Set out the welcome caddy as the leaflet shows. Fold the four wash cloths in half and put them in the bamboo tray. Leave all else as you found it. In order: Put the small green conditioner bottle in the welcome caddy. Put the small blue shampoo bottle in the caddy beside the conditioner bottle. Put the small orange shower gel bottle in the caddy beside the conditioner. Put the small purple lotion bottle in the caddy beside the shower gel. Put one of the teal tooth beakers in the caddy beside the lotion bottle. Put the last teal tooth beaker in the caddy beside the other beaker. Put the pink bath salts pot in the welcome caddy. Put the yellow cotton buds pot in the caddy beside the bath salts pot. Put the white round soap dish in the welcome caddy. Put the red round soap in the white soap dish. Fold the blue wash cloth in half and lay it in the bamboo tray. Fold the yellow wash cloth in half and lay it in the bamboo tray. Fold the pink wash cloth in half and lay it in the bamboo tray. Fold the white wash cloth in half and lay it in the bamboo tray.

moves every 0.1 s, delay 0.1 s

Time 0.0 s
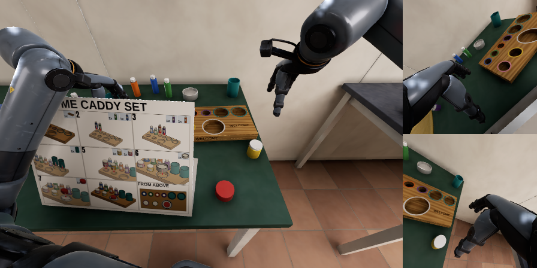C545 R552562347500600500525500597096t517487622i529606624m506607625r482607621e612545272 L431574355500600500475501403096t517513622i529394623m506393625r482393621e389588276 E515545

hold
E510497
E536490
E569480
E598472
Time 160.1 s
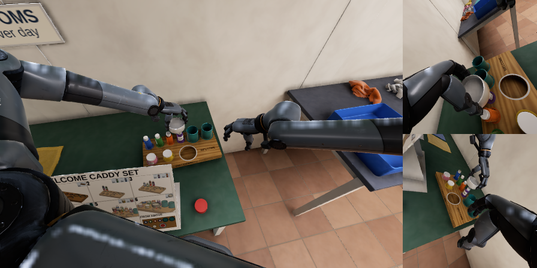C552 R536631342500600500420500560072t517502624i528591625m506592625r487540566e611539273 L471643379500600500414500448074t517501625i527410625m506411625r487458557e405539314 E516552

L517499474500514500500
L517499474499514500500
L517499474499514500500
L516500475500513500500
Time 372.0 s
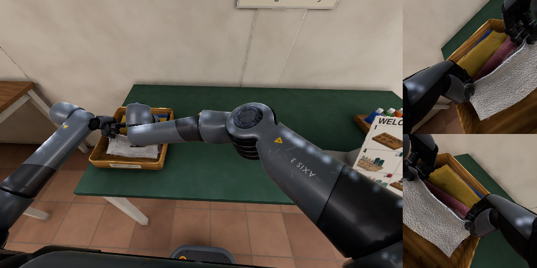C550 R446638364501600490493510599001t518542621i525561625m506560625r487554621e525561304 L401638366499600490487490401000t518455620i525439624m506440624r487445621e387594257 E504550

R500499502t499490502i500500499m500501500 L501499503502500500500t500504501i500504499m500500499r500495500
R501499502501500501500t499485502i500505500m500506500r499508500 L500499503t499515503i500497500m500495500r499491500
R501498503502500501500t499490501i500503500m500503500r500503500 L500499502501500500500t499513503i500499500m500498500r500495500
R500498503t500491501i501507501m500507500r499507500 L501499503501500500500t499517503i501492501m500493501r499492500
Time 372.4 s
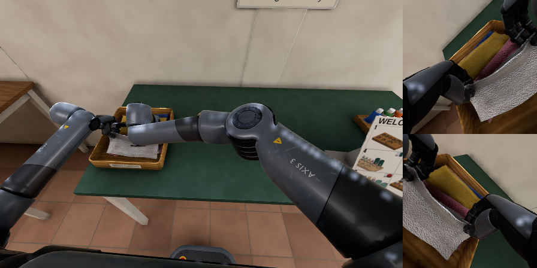C550 R446638365501600491493509599012t517533623i525562624m506562625r486562621e526561304 L401638367499600492487492401005t517461621i525439624m506439624r486440621e388594258 E504550

R500498503502500500500t500498500i500502500m500502500r500503500 L501498503502500500500t500506501i500497500m500498500r500498500
R500498503t500495500i501506500m500506500r499507500 L500498503t500507500i501493500m500493500r499493500
R500498503501500500500t500499500i500501500m500501500r500502500 L500497503502500500500t500500499i500499500m500499500r500499500
R500497503501500500500t500494500i501506500m500506500r499506500 L501497503t500505500i501494500m500494500r499494500
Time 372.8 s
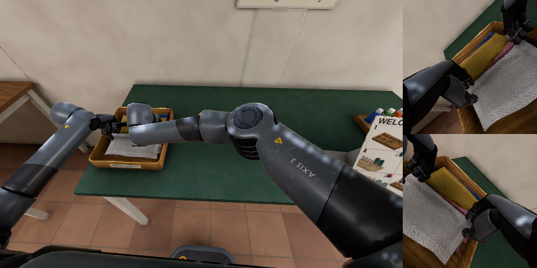C550 R446637366501600494493506600025t517526624i525567625m506567625r486568621e526561304 L401638368499600494487494401024t517474624i525433625m506434624r486433621e388595258 E504550

R500497503502500500500t500499500i500502500m500502500r500502500 L501497503501500500500t500502500i500498500m500498500r500498500
R501497504t500494500i501507500m500507500r499506500 L500497504501500499500t500507500i501493500m500493500r499493500
R501497504501500500500t500499500i500501500m500501500r500501500 L500497504502500499500t500502500i500499500m500498500r500498500
R500497504502500500500t500494500i501506500m500506500r499506500 L500497504502500500500t500506500i501494500m500494500r499494500
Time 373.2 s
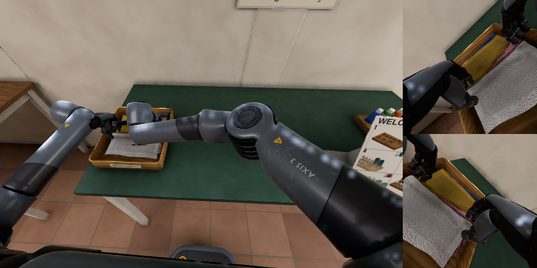C550 R446636368501600496493504600034t516522624i526572625m506572625r485573621e525561304 L401636370500600496487496401034t517478624i526428625m506428624r485428621e388595259 E504550

R500496503t500498500i500501500m500501500r500501500 L501497503t500502500i500499500m500498500r500498500
R501496503501500500500t500493500i501506500m500506500r499506500 L501496503501500500500t500507500i501493500m500493500r499493500
R501496504501500500500t500498500i500501500m500501500r500501500 L500496503502500500500t500502500i500499500m500499500r500499500
R500496504502500500500t500494500i501506500m500506500r499506500 L500495504t500506500i501494500m500494500r499494500
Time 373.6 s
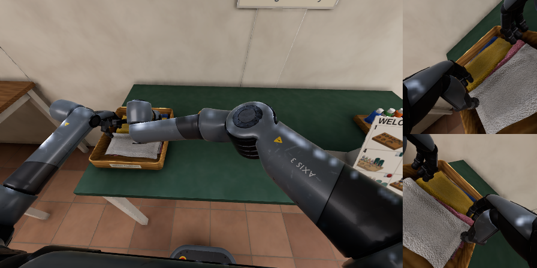C550 R446635369501600498493502600043t516517624i526577625m506577625r485577621e525560304 L401635371500600498487498401043t517483624i526423625m506423625r485423621e388595259 E504550

R500496503t500490500i501510500m500510500r499510500 L500496504501500500500t500510500i501490500m500490500r499490500
R500497502 L500497502
hold
hold
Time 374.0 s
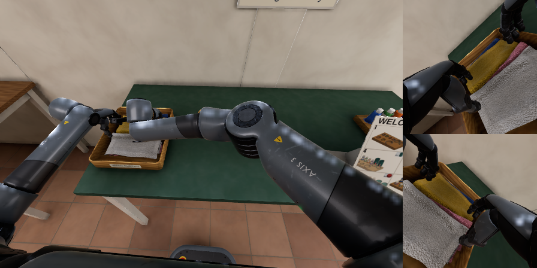C550 R446633371501600500493500600065t516506624i527588625m506588625r484588621e525560304 L401633373500600500487500401065t517494624i527412625m506412625r484412621e388595260 E504550

L500500500
hold
hold
R503497498t501499500i500501500m500501500r500502500 L500498499t500501500i500499500m500499500r500499500
R505493497t501497500i500503500m500503500r500503500 L500495498t500502500i500498500m500498500r500498500
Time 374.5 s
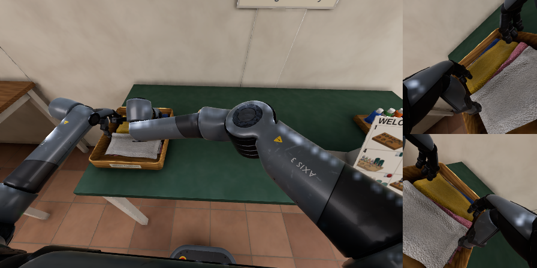C550 R446633370501600500493501600067t516505624i527588625m506588625r484589621e526559304 L401633373500600500487500401067t516495624i527412625m506411625r484411621e388595260 E504550

R507490497501500501500 L500492498
R508489495t500497500i500503500m500503500r500503500e516486507 L499491497t500503500i500498500m500498500r500498500
R510487494t500497500i500502500m500503500 L499490497i500498500m500498500
R511485494t500497500i500503500m500503500r500503500 L499489496t500503500i500497500m500497500r500497500
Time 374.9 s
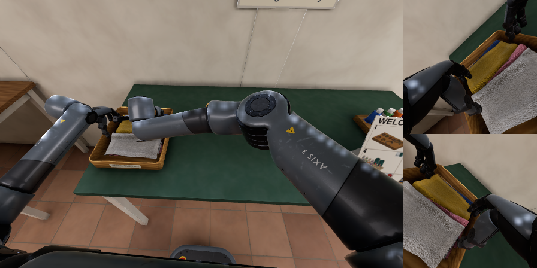C550 R449629369500600501493499600073t517502624i528592625m506592625r483592621e530556306 L401630372500600500487500401072t516497624i528409625m506409625r483409621e387594259 E504550

R514484492t500497500i500503500m500504500r500503500 L498487495
R517483491t500497500i500503500r500503500 L497486494t501503500i500497500m500497500r500497500
R521483490500499500500t500497500i500503500m500503500r500503500 L497485493t501503500i500497500m500497500r500497500
R523485490t500497500i500503500m500503500r500503499 L497485492t500503500i500497500m500497500r500497500
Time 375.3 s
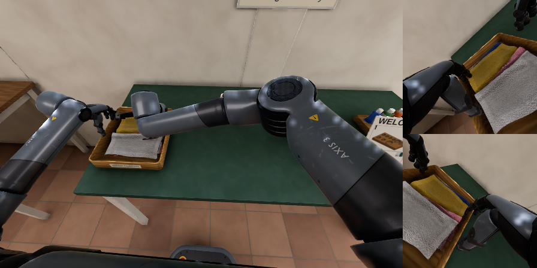C550 R455622366500600501492499600081t517498624i528595625m506596625r483595622e539550309 L400625370500600500487500401078t517501624i528406625m506406625r483406621e386592258 E504550

R524488490500500500500 L496485491t500503500i500497500m500497500r500497500
R525490490t500498500i500502500m500502500r500502500e529488502 L496486490501500500500t500503500i500497500m500497500r500497500
R527492490501500500500e530486500 L495488488501499500500
R529493489t500498500i500502500m500502500r500502500 L494488487501499500500t500502500i500499500m500498500r500498500
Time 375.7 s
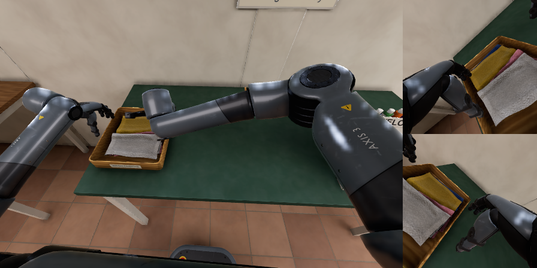C550 R468617361499600502492498600088t517494624i528599625m506599625r483599621e555543311 L398618365500600501488501401087t517505624i528402625m506402625r483402621e383590253 E504550

R529493489501500500500i500501500 L494489486501499500500
R529491491t500499500i500501500m500502500r500502500 L493489486501499500500t500501500i500498500m500498500r500498500
R528493490 L494491486501499499500t500501500
R528493490501500500500t500499500i500502500m500502500r500502500e526490494 L494491486501499499500t500502500i500498500m500498500r500498500
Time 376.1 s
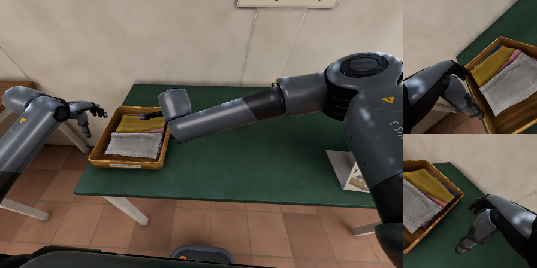C550 R480613356499600503492496600091t516493624i528600625m506601625r483601621e568540309 L395613359500600503489503401091t517507624i528399625m506400625r483400621e382589247 E504550

R528493490i500501500 L493491485501498500500
R528493490501500499500t500498500i500501500m500502500r500502500 L493491485t500501500i500499500m500498500r500498500
R528493489 L493491485501499500500
R529493489501500500500t501498500i500502500m500502500r500502500 L493491485501499500500t500502500i500499500m500498500r500498500
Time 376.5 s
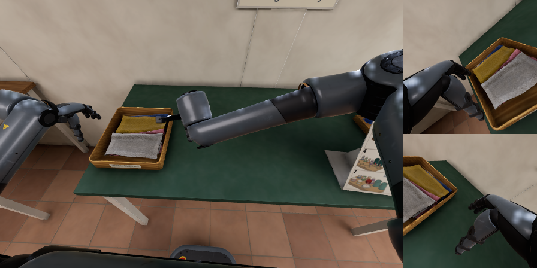C550 R490611353499600505492495600095t516491623i529602625m506603625r482603621e577537307 L392610354500600505491505401094t516508623i529398625m506398625r482398621e382589242 E504550

R529493490r500501500 L493491485
R528493490t500498500m500502500r500501500e527491485 L493490485501499500500t500502499i500498499m500498500r500498500
R528493490501500500500i500502499r500501500e524490484 L494490485
R527493490i500503499r500502500 L493491485501499500500
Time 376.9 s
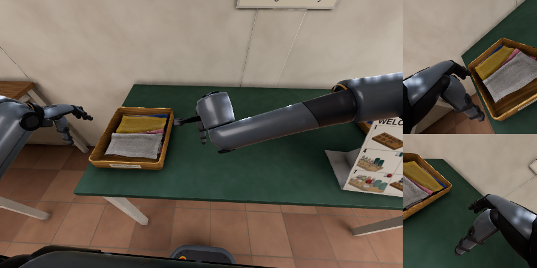C550 R502608348499600506492493599096t517489623i529602625m506605625r482604621e589535301 L389606347500600507493507400096t516510622i529399625m506396625r482396621e382589236 E504550

R526493490t500499500 L493492486501498500500t501501500m500499500r500499500
R525494490500500500500i500504499m500501500 L494492487t501500500r500500499
R523495492501500499500 L495493488500499500500t500501500i501495498m500498500r500499500
R520495493t500499500m500502500r500501500 L495493490t500500501i500496499m500500499r500501500
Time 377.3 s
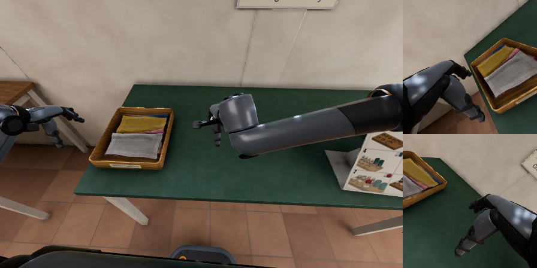C550 R514605344498600508492492599096t517488622i529605624m506605625r482606621e600532293 L386603341500600508495508400096t517511622i528400625m506395625r482395621e383589230 E504550

R516496494i500501500 L496495492t500502500i501494498m500498500r500498500
R514496495500500500500t500499500 L497496493501499500500t500499500i500496499m500501500r500500499
R512497496 L497496494t500501499i500497499m500498500r500498500
R509498497 L498497495m500499500
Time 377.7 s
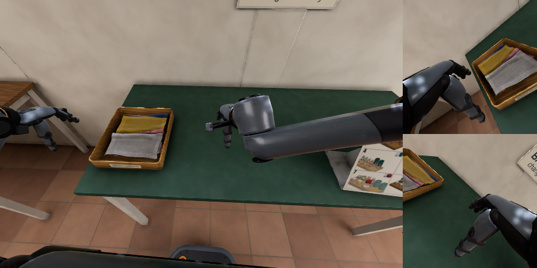C550 R521603341499600509492491599096t517487622i529605624m506607625r482607621e607532287 L385601338500600509496509401096t517511622i529395624m506394625r482394621e384590227 E504550

R505499498 L499498497t500502500
Ri500502499
hold
hold
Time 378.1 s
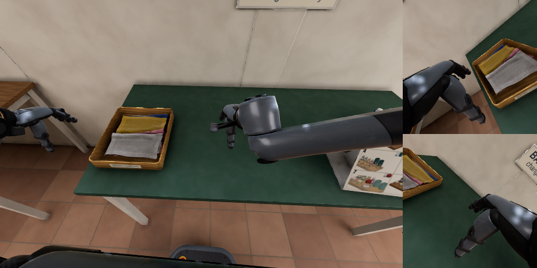C550 R522603341499600508492492599096t517487622i529603624m506607625r482607621e609531284 L384600337500600509496509401096t517513622i529394624m506393625r482393621e384590226 E504550

R500500500501500500500
Re499497500
hold
hold
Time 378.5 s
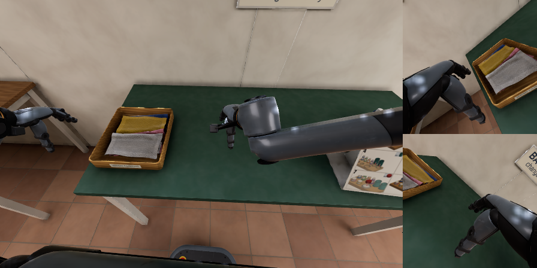C550 R522603341499600509492491599096t517487622i529602625m506607625r482607621e609531284 L384600337500600509496509401096t517513622i529394624m506393625r482393621e384590226 E504550

hold
hold
hold
hold
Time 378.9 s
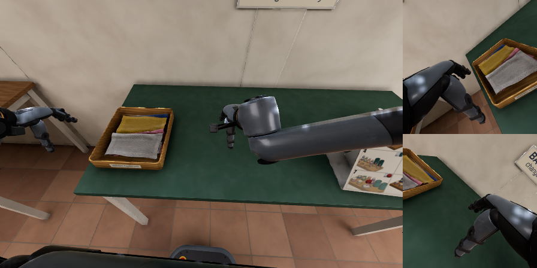C550 R522603341499600509492491599096t517487622i529602625m506607625r482607621e609530284 L384600337500600509496509401096t517513622i529394624m506393625r482393621e384590226 E504550

hold
hold
hold
hold
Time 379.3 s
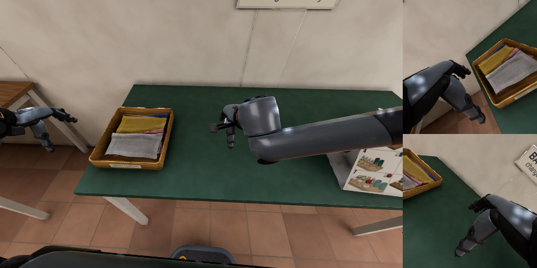C550 R522603341499600509492491599096t517487622i529602625m506607625r482607621e609530284 L384600337500600509496509401096t517513622i529394624m506393625r482393621e384590226 E504550

done
